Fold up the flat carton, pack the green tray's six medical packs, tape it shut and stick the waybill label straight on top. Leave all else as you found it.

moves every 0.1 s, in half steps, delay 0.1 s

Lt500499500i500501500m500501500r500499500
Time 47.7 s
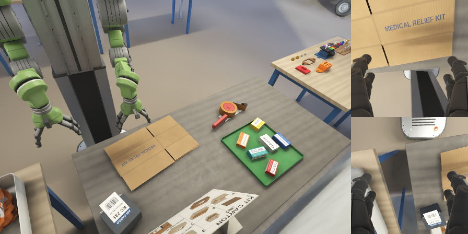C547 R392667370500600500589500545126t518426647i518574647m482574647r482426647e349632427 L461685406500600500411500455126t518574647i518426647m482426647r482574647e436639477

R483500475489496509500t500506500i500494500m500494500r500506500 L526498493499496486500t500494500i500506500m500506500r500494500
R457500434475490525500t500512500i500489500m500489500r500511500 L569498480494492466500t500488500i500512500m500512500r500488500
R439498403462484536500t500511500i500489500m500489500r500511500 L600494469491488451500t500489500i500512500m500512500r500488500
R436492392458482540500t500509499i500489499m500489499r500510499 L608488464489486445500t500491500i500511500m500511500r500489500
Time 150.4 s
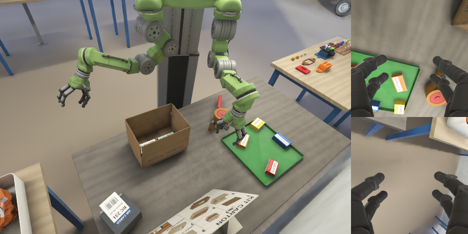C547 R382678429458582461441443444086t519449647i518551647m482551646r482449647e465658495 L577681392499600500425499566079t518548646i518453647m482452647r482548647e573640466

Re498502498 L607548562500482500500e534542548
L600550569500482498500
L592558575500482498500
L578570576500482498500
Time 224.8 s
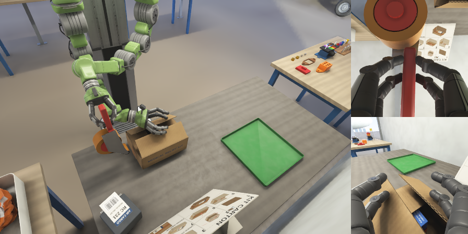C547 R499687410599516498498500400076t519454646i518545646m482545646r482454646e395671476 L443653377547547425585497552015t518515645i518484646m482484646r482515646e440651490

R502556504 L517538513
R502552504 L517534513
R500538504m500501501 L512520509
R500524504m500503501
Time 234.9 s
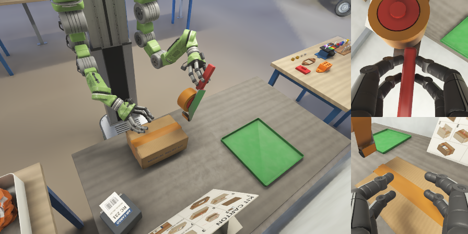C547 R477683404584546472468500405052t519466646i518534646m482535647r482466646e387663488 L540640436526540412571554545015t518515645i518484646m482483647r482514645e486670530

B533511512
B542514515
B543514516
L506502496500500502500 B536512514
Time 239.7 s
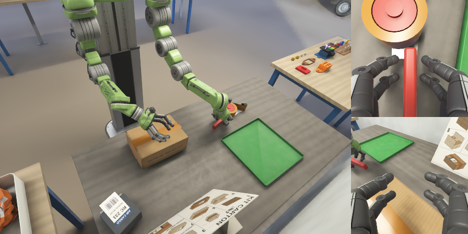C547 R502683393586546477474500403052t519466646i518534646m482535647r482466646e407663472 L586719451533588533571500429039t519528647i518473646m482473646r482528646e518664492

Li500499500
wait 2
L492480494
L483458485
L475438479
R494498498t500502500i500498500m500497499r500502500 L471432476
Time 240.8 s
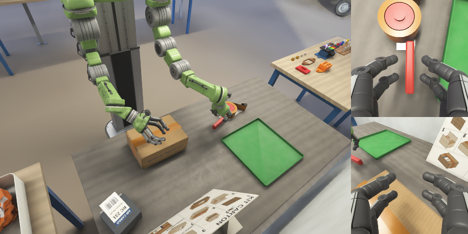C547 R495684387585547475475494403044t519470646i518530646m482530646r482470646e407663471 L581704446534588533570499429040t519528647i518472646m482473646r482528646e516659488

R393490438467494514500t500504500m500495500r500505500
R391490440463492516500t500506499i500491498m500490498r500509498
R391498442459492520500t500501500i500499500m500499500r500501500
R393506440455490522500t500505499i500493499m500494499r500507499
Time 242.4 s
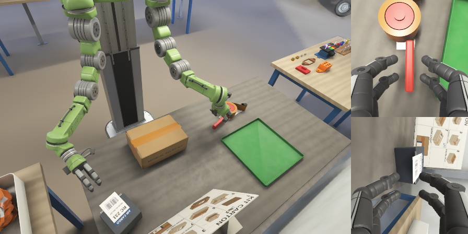C547 R429704335570537440528407475033t519475647i518525647m482525647r482475647e394674450 L580704445534588533571500429040t519528647i518472646m482473646r482528646e516659488

hold
R502498502
hold
R502498500
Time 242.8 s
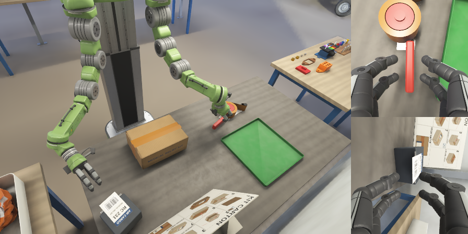C547 R429704336570537439528407476033t519475647i518525647m482525647r482475647e394674450 L580704445534588533571500429040t519528647i518472646m482473646r482528646e516659488

R504498500 L500500502
hold
hold
L500498502
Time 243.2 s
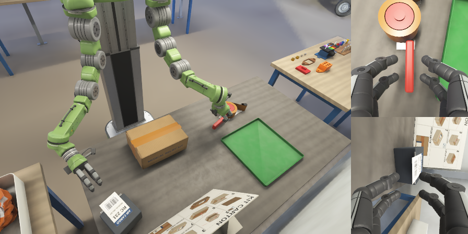C547 R430704335570537439528407476033t519475647i518525647m482525647r482475647e394674450 L581704445534588533571500429040t519528647i518472646m482473646r482528646e516659488

hold
R506502496t500505500i500495500m500495500r500505500
R521510485
R531518476t500506500i500495500m500495500r500505500
R534520472t500502499i500497499m500497499r500503499
R531516474t500506498i500492497m500492497r500508497
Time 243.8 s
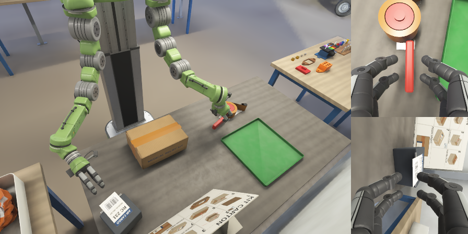C547 R433706332570537439528407476024t519480647i518520647m482521647r482480647e395674447 L581704445534588533571500429040t519528647i518472646m482473646r482528646e516659488

R529508478500500500500t500502499i500498499m500498499r500502499
R527502481t500505499i500494499m500494499r500506499
R523498483t500506498i500491497m500491497r500509497
R523498483t500497501i500502501m500502501r500498501
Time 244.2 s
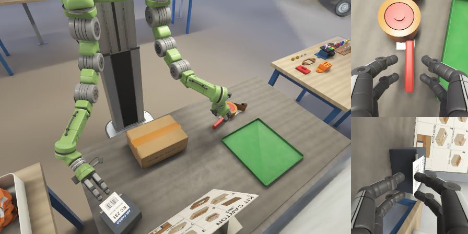C547 R439709327571537440528407476015t519485645i518516645m482516645r482484645e397672441 L581704445534588533571500429040t519528647i518472646m482473646r482528646e516659488

R523498483t500495502i500505502m500505502r500495502
R517498487
R508496494
hold
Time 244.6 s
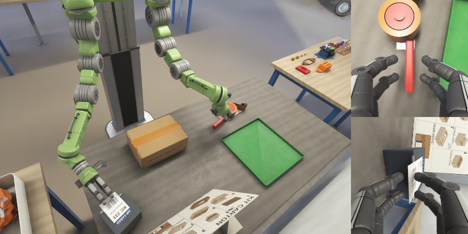C547 R444709323570537439528407476018t519482647i518517646m482517646r482483646e399670437 L581704445534588533571500429040t519528647i518472646m482473646r482528646e516659488

hold
Rt500505500i500496500m500496500r500504500
hold
Rt500506500i500495500m500495500r500505500
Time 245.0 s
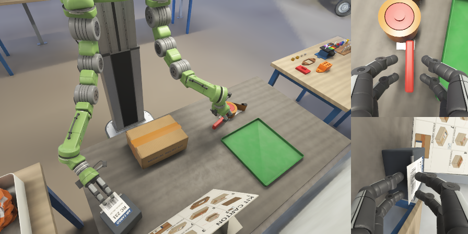C547 R444709323570537439528407476016t519484647i518516646m482516646r482484646e399670437 L581704445534588533571500429040t519528647i518472646m482473646r482528646e516659488

Rt500505500i500495500m500495500r500505500
Rt500505500i500495500m500495500r500505500
Rt500505500i500495500m500495500r500505500
Rt500505500i500495500m500495500r500505500
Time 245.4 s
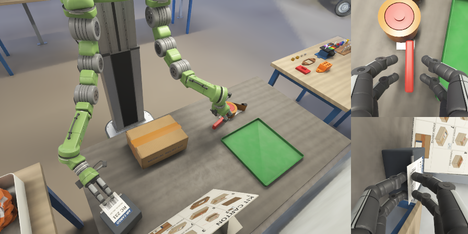C547 R444709323570537439528407476004t519491647i518510647m482511646r482490647e399670437 L581704445534588533571500429040t519528647i518472646m482473646r482528646e516659488

Rt500504500i500495500m500495500r500505500
Rt500501500i500499500m500499500r500502500
Rt500505497i500493497m500494497r500506497
Rt500509495i500487493m500487493r500512494
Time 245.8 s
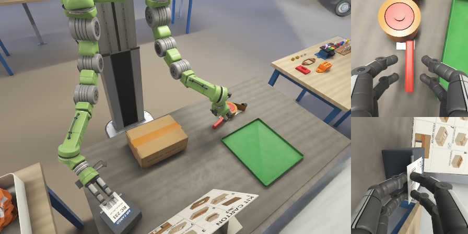C547 R444709323570537439528407476000t519493647i518508647m482509647r482492647e399670437 L580704445534588533571500429040t519528647i518472646m482473646r482528646e516659488

Rt500512494i500483491m500483491r500516492
hold
R494494506
R485486513t500510495r500514493
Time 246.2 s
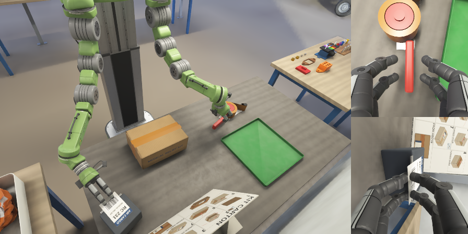C547 R444709323570537439528407476000t519495646i518507646m482507646r482494646e399670437 L581704445533588533571500429040t519528647i518472646m482473646r482528646e516659488

R479476521r500513493
R471466526
R473452525
R475442523
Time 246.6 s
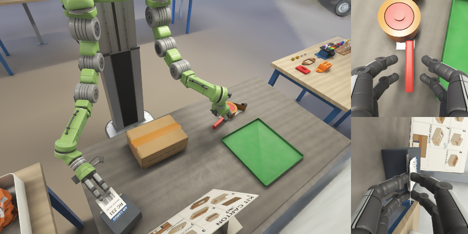C547 R440704327570537439528407476000t519496646i518507646m482507646r482495645e398671441 L580704445534588533571500429040t519528647i518472646m482473646r482528646e516659488

R479436523500498500500 L498500500500496500500t500494499i500505500m500505500r500495500
R479434525500496500500 L494498498498490500500t500488499i500511500m500510500r500489500
R484436531500488500500 L480490491494470496500t500488500i500512500m500511500r500489500
R494440542500476500500 L461480484488442491500t500490500i500511500m500511500r500489500
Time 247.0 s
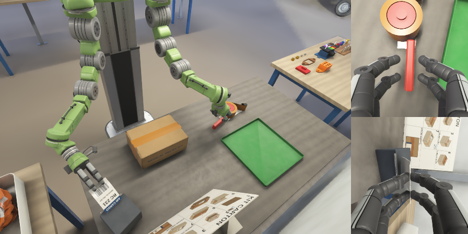C547 R435691331571538440529407476000t519496646i518507646m482507646r482495645e396670446 L580703445532588534574499433025t519520646i518478647m482478646r482522646e516658487

R505448550500468500500 L445470473483418487500t500494498i500510497m500509497r500490497e502452464
R515458561500462500500 L438466465481408485500t500499500i500501500m500501500r500499500
R520466567500460500500 L438462461481404485500t500499500i500502500m500501500r500498500
R524470573500460502500 L438460461481402485500t500490497i500514495m500514495r500486495
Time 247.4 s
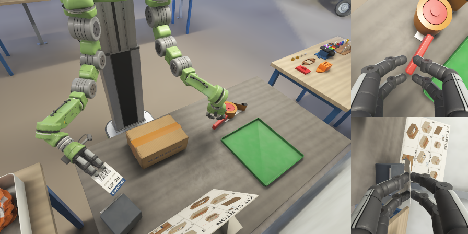C547 R437681342582538457534407483000t519496646i518507646m482507646r482495645e394667446 L568698439520590538598486484010t519513646i518487646m482487645r482513645e516650482

R530472578500458502500 L438456459481400485500t500500501i500500501m500500501r500500501
R534476582500458500500e502492492 L434454458479400487500t500498499i500504499m500504499r500496499e497424480
R536480584500458500500e502500494 L432452456479402487500t500505502i500494503m500495503r500506503e491448487
R539482586500456500500e504504496 L428452458481402487500m500497502e484470495
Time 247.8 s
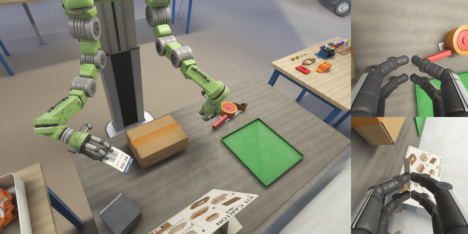C547 R443677358590539481538408493000t519496646i518507646m482507646r482495645e394665446 L555689429504594533583478552002t519510645i518491645m482491645r482509645e516633477

R545484591500454500500e506504492 L422450458481400485500e476482501
R551484593500454500500 L412450459481400485500
R557488599500454500500e512498499 L402452469481402487500i500499500e455494522
R565492604500452500500i500483491r500511494e516502501 L389456480481406487500e444508531
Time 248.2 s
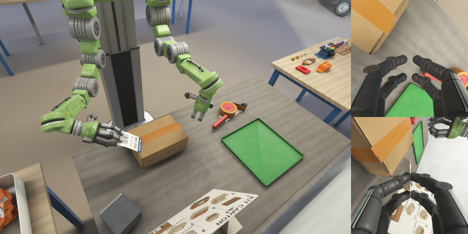C547 R452674377591540508539408505000t519496646i518507646m482507646r482495645e397666447 L538679420496598520528482594009t519513646i518488647m482488647r482512647e510627478

R570502606500454502500e518504499 L380466496481412487500e436520543
R577512602500456502500 L375480511483418489500e431524554
R575532596502460500500 L380508528486430491500e437544561
R570556584502464500500e520512505 L394540538490446493500e443560563
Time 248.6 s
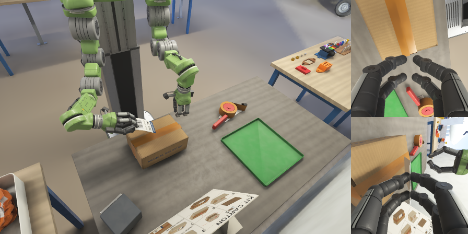C547 R466675398584541535537409517000t519496646i518507646m482506646r482495645e402667450 L513674419498600504468496595009t519513647i518487647m482488647r482512647e497630487

R551560561502474500500 L424550536494464496500
R526530529 L463528520
R508508508 L490508507500494500500
hold
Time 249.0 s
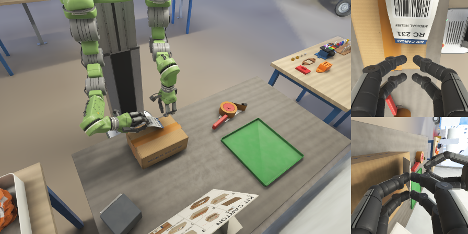C547 R474684408578540548535409521000t519496646i518507646m482506645r482495645e407670453 L500681424501600500448501586009t519513647i518487647m482488647r482513647e488640497

hold
hold
hold
R500498504 L502500504
R498498504 L502500504
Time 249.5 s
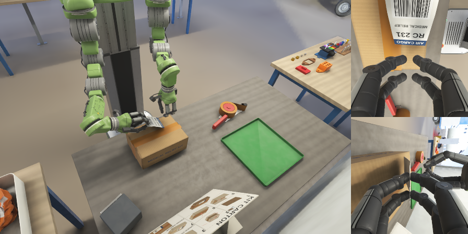C547 R474684408578540547535409521000t519496646i518507646m482506645r482495645e407670453 L500681424500600500448500585009t519513647i518487647m482488647r482513647e488640497

hold
hold
hold
R500514502493500510500 L495514490
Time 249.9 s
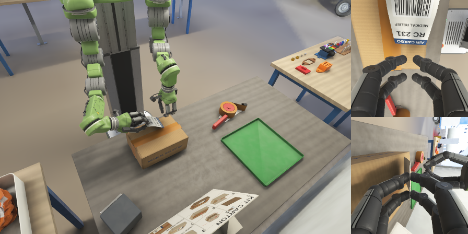C547 R474684408578540547535409521000t519496646i518507646m482506645r482495645e407670453 L501681424500600500448500585009t519513647i518487647m482488647r482513647e488640498

R500530500487500521500 L487528477
R500538500483500527500 L480538469
R500536500483500527500 L474540469
R498532500482500529500 L465542472
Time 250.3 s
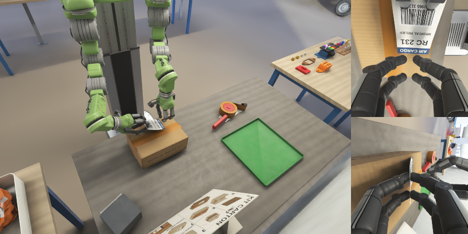C547 R474690408571555543547416529000t519496646i518507646m482506645r482495645e408670453 L498687419500600501448500585009t519513647i518487647m482488647r482513647e488642494

R498524502483500527500 L461542478
R498512502489500519500 L471538486
L488534495
R500500502 L496530500
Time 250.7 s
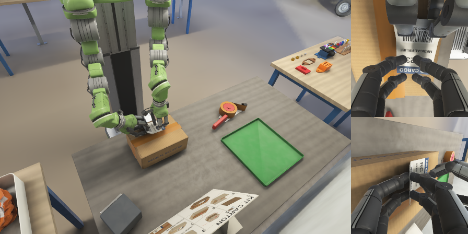C547 R473695407562569538559428536000t519496646i518507646m482506645r482495645e409670455 L491695415501600501448500585009t519513647i518487647m482488647r482513647e485646490

L498530502
Rm500486493r500511495 L498528502
Rt500507496i500487493m500489495r500508496 L498536504t500500501
Rt500502499i500495498m500496499r500503499 L500538504m500499500
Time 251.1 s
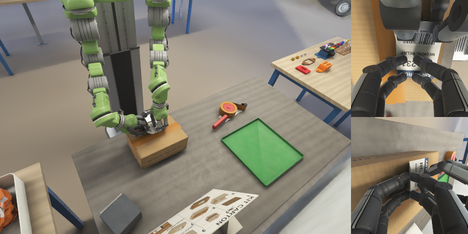C547 R474695408561569537559428536000t518496646i518507646m482506645r482495645e410670454 L491698414500600499448501585009t519513646i518488646m482488646r482513646e485648490

Rt500499500i500501500m500501500r500499500 Lt500501501i500501500m500501500r500499500
Rt500499500i500502500r500499500 Lt500497499i500505498m500506498r500494498
Rt500498500i500502500m500502500r500498500 Lt500494498i500510496m500511496r500489496
Rt500498500i500503500m500503500r500498500 Lt500492497i500513495m500513495r500487495
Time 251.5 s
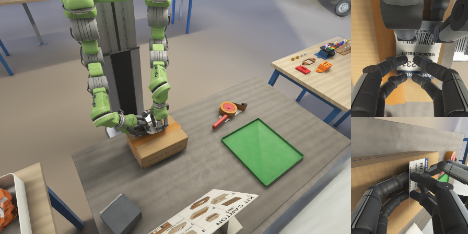C547 R473695408562569537559428536000t518494646i518508646m482507646r482493645e410670454 L491698414499600499448501586006t518513645i518490645m482491645r482510645e485648490

Rt501493500i500506500m500506500r500494500 Lt500491497i500513494m500513494r500487494
Rt501492500i500505500r500492500 L500532502
Rt501492500r500492500 Lt500494499i500508496m500510496r500490496
Rt500494500m500502501r500494501 Li500507497
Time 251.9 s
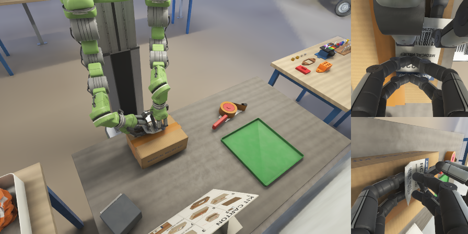C547 R473695408562569537559428536011t519486646i518513646m482512646r482486646e410670454 L491699414500600499448501586000t519508642i518497643m482495643r482506643e485648490

Rm500502501r500496501
Rt500503499i500497499m500498499r500501500
Rt500509498i500491497m500491497r500508498 Lt500495500m500509497r500491497
Rt500513495i500485494m500485493r500515494 Lt500496500
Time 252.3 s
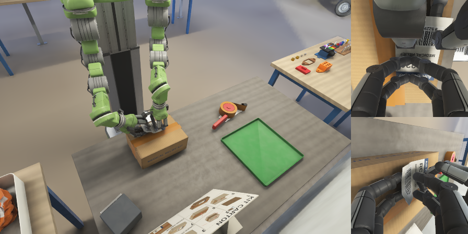C547 R473695408562569537559428536013t518484646i518513646m482513646r482484646e410670454 L491699414500600499448501586000t519508642i518497643m482495643r482506643e485648490

Rm500487494r500514494 Li500506497m500508497r500492497
R498500498500502500500t500504499i500495499m500495499r500506498 Lt500497500i500505498m500507497r500493497
R494496498498516500500t500500501i500500501m500501501r500501500 Li500504498m500506498r500494498
R492494498498530502500t500499501i500502501m500502502r500499501 Lm500505498
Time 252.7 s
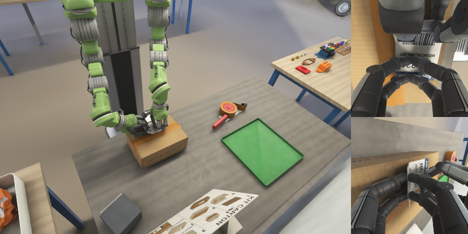C547 R473695408562570537560428535000t518491644i518505643m482505643r482491644e410670454 L491699414499600499448501586000t519508643i518496643m482495643r482506643e485648490

R490494497500540502500t500498501i500503501m500504501r500499500
R490492497500542504500t500498502i500504502m500504502r500499500
R486490495498542504500t500498501i500504502m500504502r500499499 Lm500506498
R484488495498538504500 Li500505498
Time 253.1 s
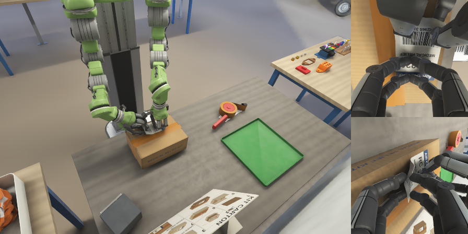C547 R473695408568571519569430519004t518488646i518508645m482508645r482488648e406674463 L491699414499600499448501586000t519508643i518496643m482495643r482506643e485648490

R482486493498528504500i500502501m500502501r500499498
R481482489498518508500i500502500m500502500r500499498 Lr500493498
R481478487497512510500r500498500 Lm500507498
R479476487499508510500t500502499i500504501m500504501 Lr500494498
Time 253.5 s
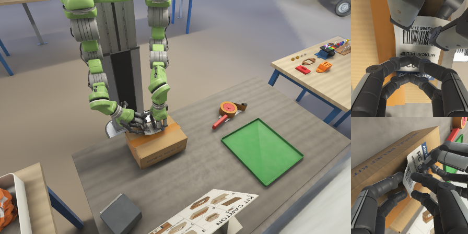C547 R471693406567574506574433507011t519484648i518511646m482510646r482487646e404676469 L490699413499600498448501586000t519508643i518496643m482495643r482506643e485648490

R477474485500506508500t500502498 Li500504498m500506498
R479478489 Lt499499501i500504499m500505499r500495499
Rt499505496 Lm500504499
Ri500501500m500501500 Li500504499r500495499
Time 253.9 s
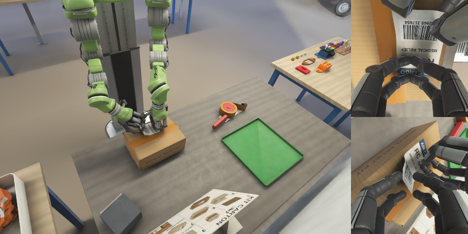C547 R468691405564576504576436504017t519481649i518514647m482514647r482486646e404675469 L490699413499600498448501585000t519507643i518495643m482495643r482506643e485648490

Rt499507496 Li500503499m500503499r500496499
R496498498t500501500 Lt500501502i500502500m500503500r500497500
Rt500499501 Li500502500m500502500r500498500
Li500501500m500501500
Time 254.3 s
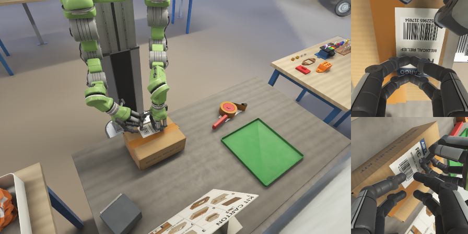C547 R466690404564577504576436505012t518487646i518514647m482514647r482486646e404674468 L490699413500600498448502585000t519506643i518495643m482495643r482506643e485648490

L504502500500500500500
hold
hold
hold
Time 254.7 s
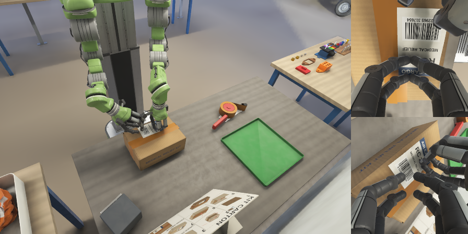C547 R467690404564577504577436505013t518486646i518515647m482514647r482486646e404674468 L491698413499600498448502585000t519508644i518494644m482493644r482507644e485648490

hold
R469486482500500494500 L502498504
R438472461501498488500t500496501i500503500m500503500r500496501 L500494504t499502501i500499501m500499501r500501501
R421464450501498486500t500491501i500508500m500509500r500491501 L489492509t499505502i500494502m500495502r500505502
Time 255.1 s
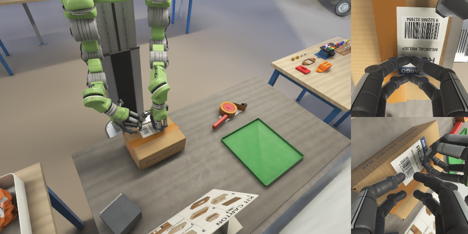C547 R463688402566575504575434505013t518486646i518515647m482514647r482486646e404673467 L491698413499600498448501585000t519508645i518494644m482493644r482507644e485648490

R420464452501498486500t500486500i500514500m500514500r500486500 L475492517502498498500t500506501i500492502m500492502r500508502
R422462454501500486500t500483500i500517500m500517500r500483500 L465498524504496498500t500505502i500493502
R424460456501500486500t500482500i500519500m500518500r500481500 L463504524t500503501m500496501
R426458456499500490500t500482500i500519500m500519500r500481500 L475516517
